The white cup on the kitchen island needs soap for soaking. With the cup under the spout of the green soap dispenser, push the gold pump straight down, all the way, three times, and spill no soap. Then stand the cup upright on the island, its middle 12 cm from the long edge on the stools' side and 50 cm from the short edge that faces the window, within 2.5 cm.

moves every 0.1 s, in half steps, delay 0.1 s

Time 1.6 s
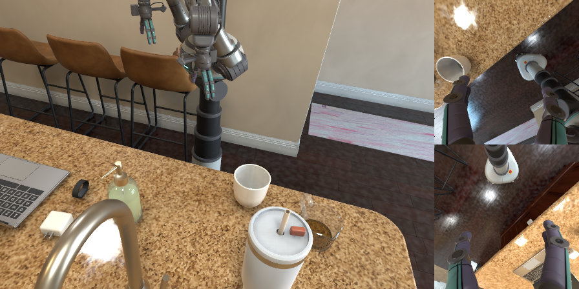C538 R447587502500600499549500413083t500450596i508549597m492549597e458556555 L495595432500600500451500587083t500550596i508451597m492451597e492555488

hold
R501500502
hold
hold
L492506489496500505500t500499500i500501500m500501500
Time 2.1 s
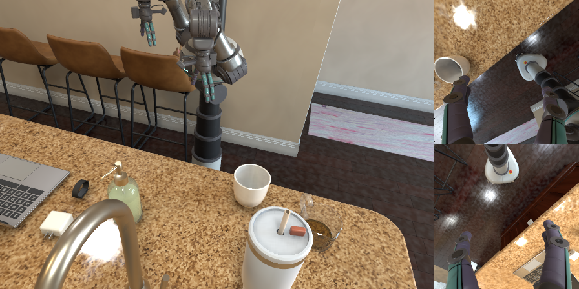C538 R447588502500600500549500413083t500450596i508549597m492549597e458559555 L495596432500600500451500587083t500550596i508451597m492451597e493558488

L483512475492498513500t500496500i500504500m500504500
L473520462488498518500t500493500i500508500m500508500
L468524454485496523500t500490500i500510500m500510500
L463528448482496527500t500489500i500510500m500510500
R500500500 L461530444484496529500t500491500i500510500m500510500
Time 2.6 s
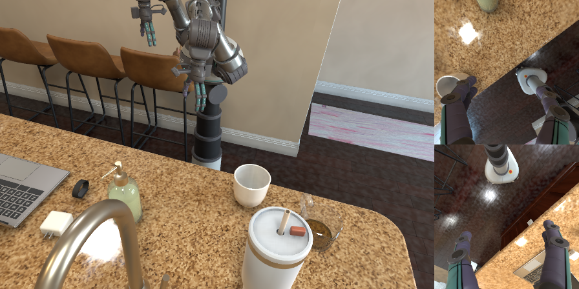C538 R447588502500600500549500413083t500450596i508549597m492549597e458559555 L489600423485598490449501586069t500541596i508460597m492460597e493559484

L460530443484496529500t500493500i500504500m500504500
L461530442481496528500t500495500i500504500m500504500
L461530442481496528500t500499501i500504500m500504500
L460530443481496528500t500485499i500517498m500517498e503518463
L460532443481496528500t500503500i500501500m500501500e505522462
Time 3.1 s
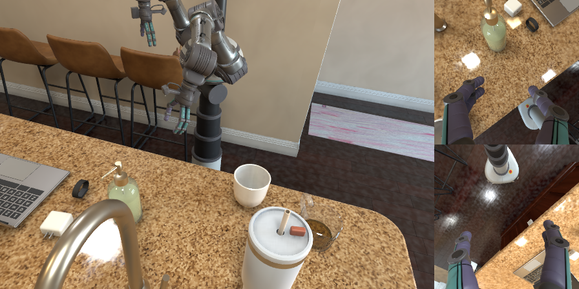C538 R447588502500600500549500413083t500450596i508549597m492549597e458559555 L478608407460588473445501584052t500532597i508469597m492469597e496562475

L460530443481496528500t500502499i500498500m500498500e510524459
L460530443482496530500t500504499e513526456
L461530444482498530500t500500499
L464528449484498526500
L468524454486496522500
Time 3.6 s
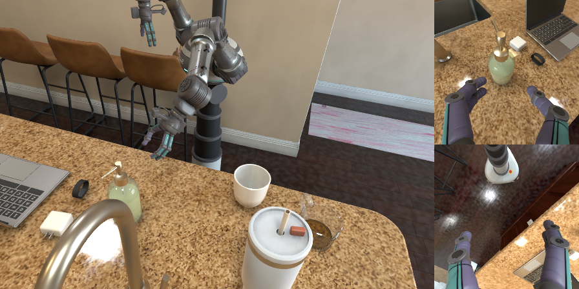C538 R447588502500600500549500413083t500450596i508549597m492549597e458559555 L466617391440568458442501582049t500531596i508470597m492470597e499569463

L473518465488496518500
L482512478491498511500
L492506489495500506500
hold
hold
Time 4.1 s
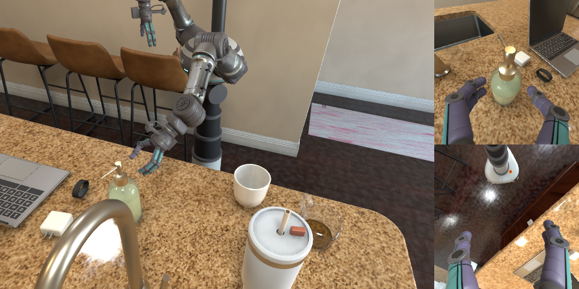C538 R447588502500600500549500413083t500450596i508549597m492549597e458559555 L461620384434557451441500581049t500531596i508470597m492470597e501576456

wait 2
L488506494
L477514485
L472520481
L472520481
L473516482
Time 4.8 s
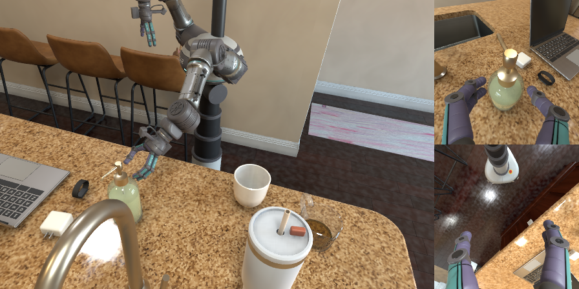C538 R447588502500600500549500413083t500450596i508549597m492549597e458559555 L457623381434557451441500581049t500531596i508470597m492470597e498581453

L478514486
L487508492
hold
hold
Lt500498500i500502500m500502500
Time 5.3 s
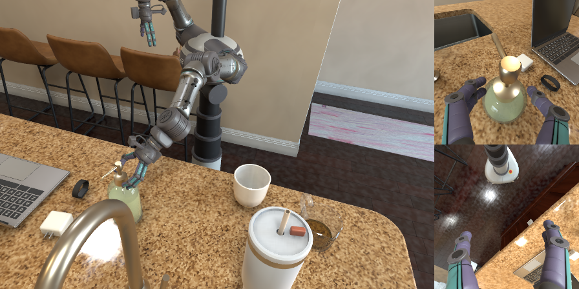C538 R447588502500600500549500413083t500450596i508549597m492549597e458559555 L453626378434557451441500581049t500531596i508470597m492470597e495588451

Lt500495500i500505500m500505500
Lt500495500
Lt500495500i500505500m500505500
Lt500495500i500505500m500505500
Lt500495500i500505500m500505500
L500500500t500495500i500505500m500505500
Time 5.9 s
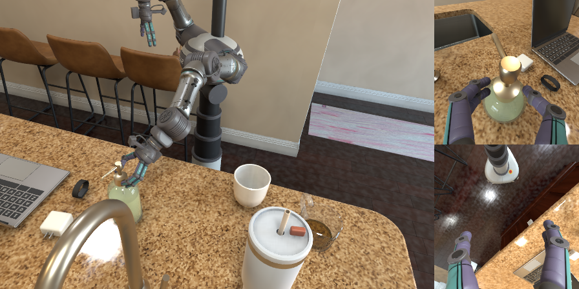C538 R447588502500600500549500413083t500450596i508549597m492549597e458559555 L453626378434557451441500581037t500524596i508476597m492476597e495588451

Lt500495500i500505500m500505500
Lt500495500i500505500m500505500
Lt500500501i500501500m500505500
Lt500491497i500507498m500507498
Lt500474487i500521492m500520492
Lt500464474i500531484m500530484
Lt500464470i500533481m500532481
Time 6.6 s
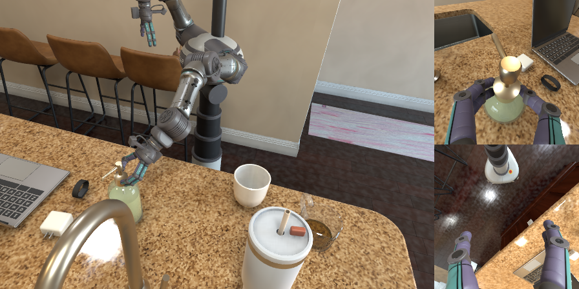C538 R447588502500600500549500413083t500450596i508549597m492549597e458559555 L453626378434557451441500581025t500518596i508482597m492482597e495588451

Li500533480m500533480
Lt500465471
Lt500465472
hold
hold
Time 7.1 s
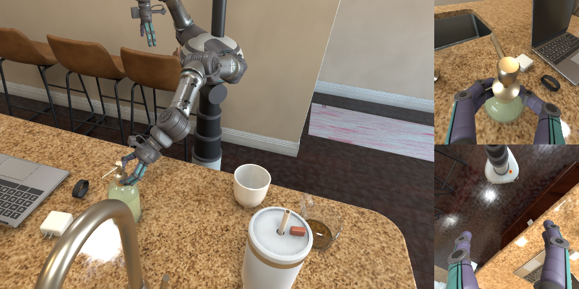C538 R447588502500600500549500413083t500450596i508549597m492549597e458559555 L452626378434557451441500581023t500517595i508482597m492482596e495588451

L504492502500496500500
L505486507500492500500
L505486514500484500500
L505490521498476501500
L508492526498472501500e487458534
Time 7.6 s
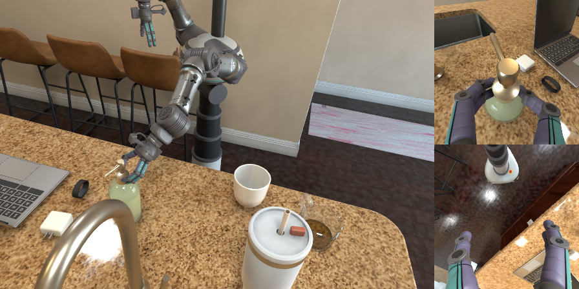C538 R447588501500600500549500413083t500450596i508549597m492549597e458559555 L453625379438558447436500577023t500517595i508482597m492482596e495584453

L511492529500470500500
L512494528500468500500
L508496526500472500500
L507498520500478500500
L506500515500484500500
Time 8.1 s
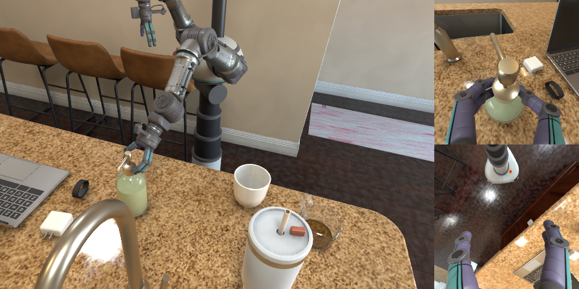C538 R447588502500600500549500413083t500450596i508549597m492549597e458559555 L456624386454557432417500556023t500517595i508482597m492482596e492575462

L504504509500492500500
L501510504t500471482i500527487m500527487
L500508503t500488496i500510497m500510497
Lt500501500i500500501m500500501
L501500502500498500500i500499500m500499500
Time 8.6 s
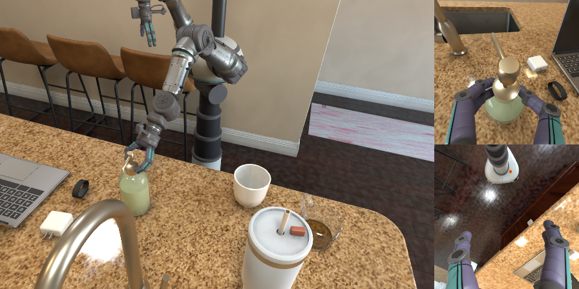C538 R447588502500600500549500413083t500450596i508549597m492549597e458559555 L456626388459557429413500550024t500517595i508482597m492482597e489574464

hold
L501500502500500500500t500499499i500500499m500499499
Lt500501500i500498500m500497500
Lt500506500i500494500m500493500
Lt500511500i500490500m500490500
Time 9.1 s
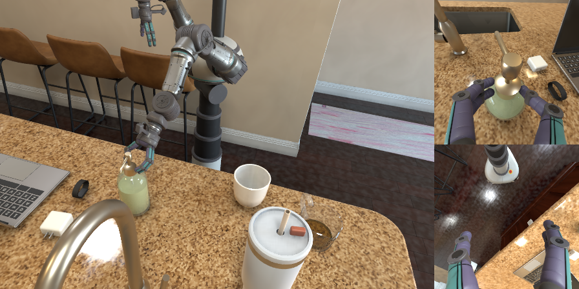C538 R447588502500600500549500413083t500450596i508549597m492549597e458559555 L456626388460557429413500549029t500521595i508480597m492480596e489574465

Lt500511500
Lt500506501
hold
hold
Lt500499500
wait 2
L509488513
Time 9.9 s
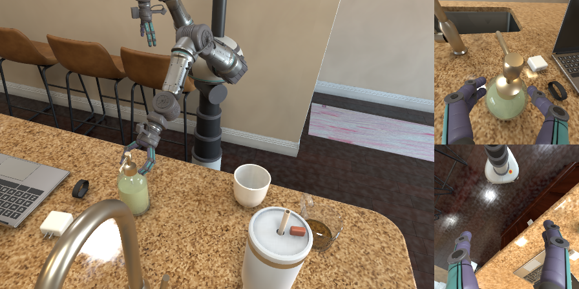C538 R447588502500600500549500413083t500450596i508549597m492549597e458559555 L457626388460557429413500549049t500531596i508470597m492470596e489574465

L521476529t500499500i500502500m500502500
L540470540501498502500t500495500i500505500m500506500
L560472541501494504500t500492500i500509500m500509500
L581488524502490506500t500490500i500511500m500511500
L593504508503488508500t500496500i500504500m500504500
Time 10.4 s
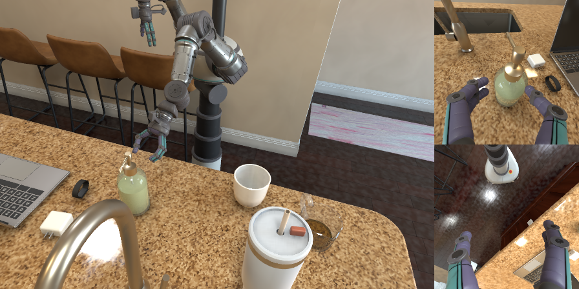C538 R447588502500600500549500413083t500450596i508549597m492549597e458559555 L465621395460557428412499548041t500527596i508474597m492475596e489567473

L600512500504486509500t500481494i500515496m500515496
L600514500502484510500t500498500i500502500m500502500
L600514500502484510500t500498500i500502500m500501500
L600514500504486509500t500504502i500497502m500497502
L600514500504486509500i500499501
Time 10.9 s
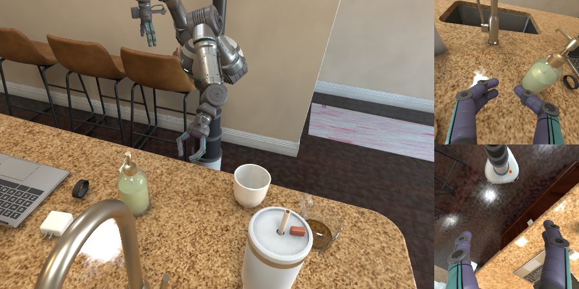C538 R447588502500600500549500413083t500450596i508549597m492549597e458559555 L491623396465555425407490536020t500516595i508484596m492484596e496564470

L600514500504486509500
L600514500504486509500
L600514500502484510500e548508474
L600514500502484510500e538516471
L598514500504486509500e533522470
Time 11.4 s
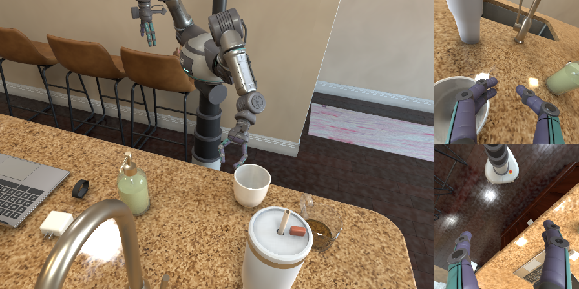C538 R447588502500600500549500413083t500450596i508549597m492549597e458559555 L519627396470555422405480522023t500517596i508483597m492483597e511565463

L590512500503488508500e530524469
L580510500503488508500e534522476
L562508501502490506500
L542506500501494504500
L522502499
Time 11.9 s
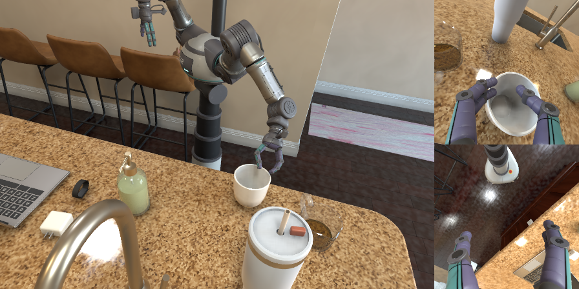C538 R447588502500600500549500413083t500450596i508549597m492549597e458559555 L542631397475555421405472511022t500517596i508483597m492483597e520570457

L507500500500498500500
hold
L498498501
L498500501
L500512500
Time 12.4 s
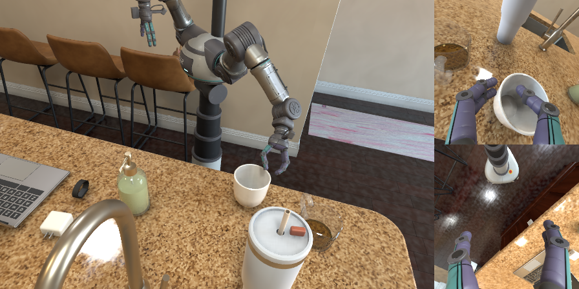C538 R447588502500600500549500413083t500450596i508549597m492549597e458559555 L544631397475555420405471509022t500517596i508483597m492483597e522571456

L500526500
L502534499
L502536499t500498500i500502500m500502500
L500532500t500495500i500506500m500505500
L500524500m500505500
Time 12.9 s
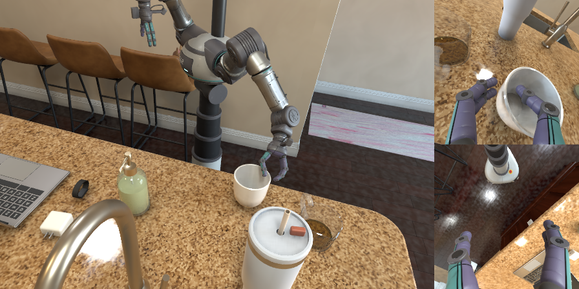C538 R447588502500600500549500413083t500450596i508549597m492549597e458559555 L544638396475555420405471509022t500517596i508484597m492484597e524574453

L500514500t500495500i500506500m500506500
Lt500495500i500506500m500506500
Lt500495500i500506500m500506500
Lt500495500i500506500m500506500
Lt500495500i500506500m500506500
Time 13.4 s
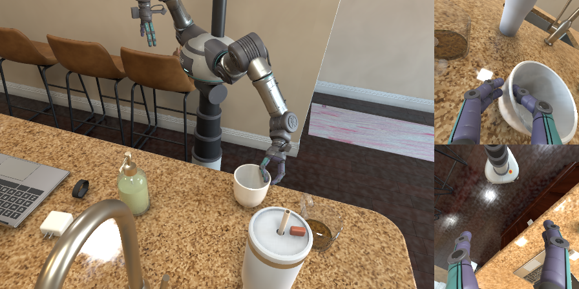C538 R447588502500600500549500413083t500450596i508549597m492549597e458559555 L544641396475555420405471509006t500509596i508492597m492492597e525576452

Lt500499499i500502499m500503499
Lt500484490i500512493m500514492
Lt500471476i500522484m500524483
Lt500467465i500527477m500530475
Li500525478m500529476
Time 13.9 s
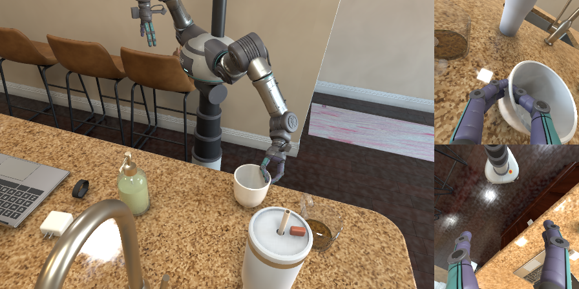C538 R447588502500600500549500413083t500450596i508549597m492549597e458559555 L544641396475555420405471509000t500507595i508498595m492495597e525576452

L499496498t500469467i500526478
L489480495
L476464490
L449466477
L426478464
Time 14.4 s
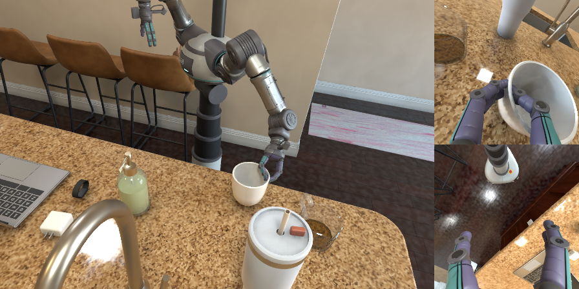C538 R447588502500600500549500413083t500450596i508549597m492549597e458559555 L542638395476555420405471509000t500506595i508498595m492495596e523574454

L412490455500502503500
L405496452
L405498452500502500500
L403498453
L403498453
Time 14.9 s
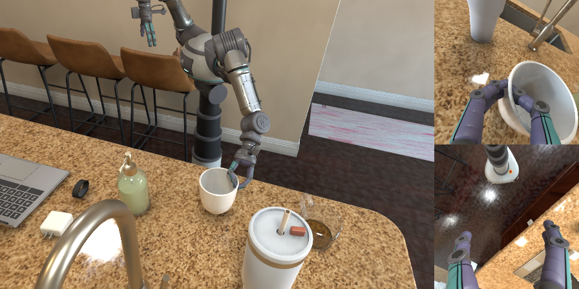C538 R447588502500600500549500413083t500450596i508549597m492549597e458559555 L519635383474555421405471511000t500506595i508498595m492495596e512574454

L406498454
L406498454500502503500i500526479m500530475
L407498455
L425498463500502500500e496536481
L443498472e503532483
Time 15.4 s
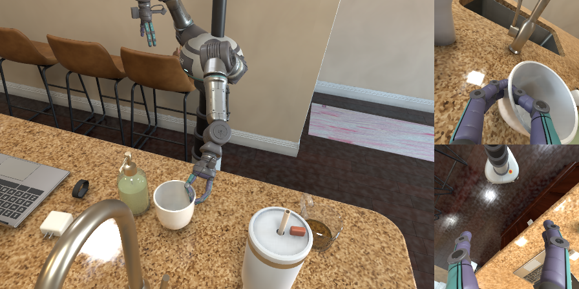C538 R447588502500600500549500413083t500450596i508549597m492549597e458559555 L493635370473555421405471512000t500506595i508498595m492495596e505582451

L453494475498500501500e488534486
L451498476e459544494
L444514483
L444522490501502502500
L452516495
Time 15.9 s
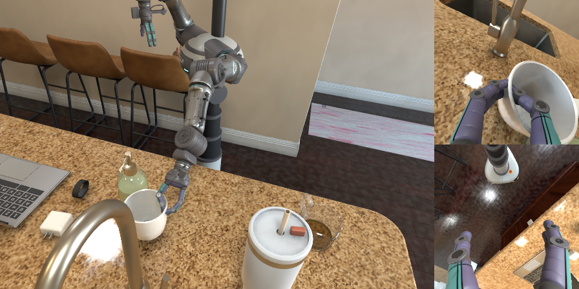C538 R447588502500600500549500413083t500450596i508549597m492549597e458559555 L478637363473555421405471512000t500506595i508498595m492495596e498593448

L467508499
L486502500
L496500501
hold
hold
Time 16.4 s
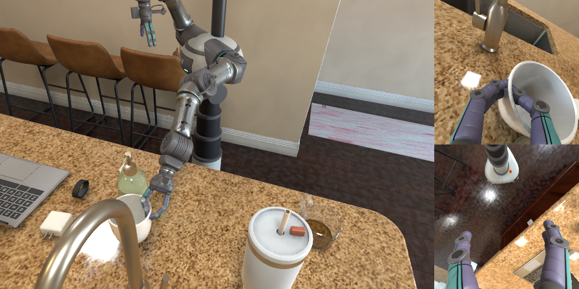C538 R447588502500600500549500413083t500450596i508549597m492549597e458559555 L470639362472555421405471513000t500506595i508498595m492495596e493602448

L493500505500500500500
L487502509500500497500
L485504510
L487506509500500497500t500474478i500521485m500525482
L492506506t500489494i500508496m500510495
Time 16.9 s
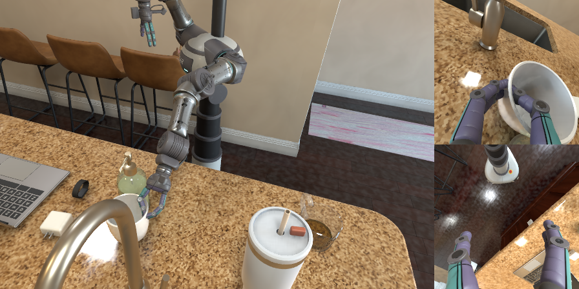C538 R447588502500600500549500413083t500450596i508549597m492549597e458559555 L468640363473555421405472513000t500506595i508498595m492495596e491602449

Lt500501500i500500501m500500501
L500500500i500499500m500499500
hold
Lt500500499i500499499m500499499
Lt500502499i500497499m500497499
